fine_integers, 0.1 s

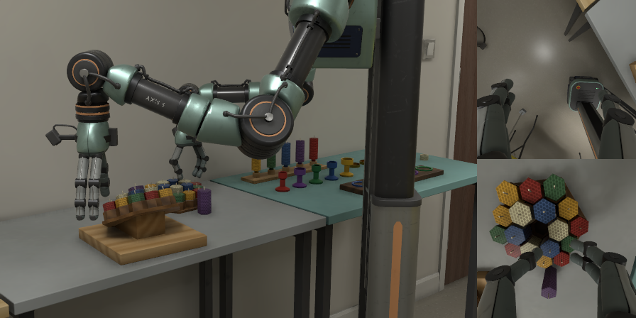R 410 -432 93, 0 0 -100, -76 -65 0, 42, tips 0 -30 145, 12 29 146, -12 29 146. L 497 410 249, 0 0 -100, 0 -100 0, 126, tips 0 75 145, 12 -74 147, -12 -74 147. Base. Camera 206 1664 608, 3 -98 -22, -100 -3 1
41048,-43222,9331,-28496,13226,-83,4219,0,-3005,14546,1152,2947,14649,-1151,2902,14605,49690,40988,24882,31409,-5,-37,12610,0,7515,14544,1152,-7409,14653,-1151,-7409,14653,0,0,0

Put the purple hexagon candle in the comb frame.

38725,-38964,9901,-28243,13783,-34,4377,0,-3025,14560,1151,3024,14641,-1152,2906,14597,49659,41016,24874,31407,-5,-52,12610,0,7515,14544,1152,-7410,14652,-1152,-7410,14652,18,-12,-2
